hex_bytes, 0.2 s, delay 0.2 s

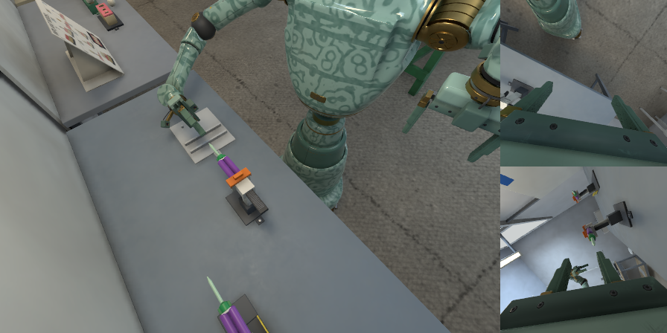R -209 579 503, 58 -7 -81, 25 96 10, 48. L 342 398 286, 0 100 0, 79 0 -61, 110. Base. Camera 736, -6 85 52, 100 7 0

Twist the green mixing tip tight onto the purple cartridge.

done
